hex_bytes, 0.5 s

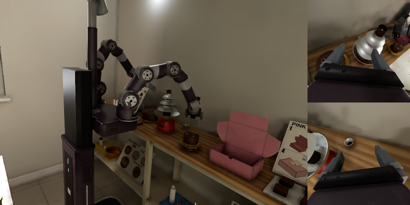R 324 387 1303, 24 59 77, 95 0 -30, 94. L 20 231 1482, 84 54 5, 7 -1 -100, 80. Base. Camera 543, 2 23 97, 100 -7 0

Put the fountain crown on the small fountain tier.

81D72CCB9B2D8215B00005B2405667AA876E627258800800800
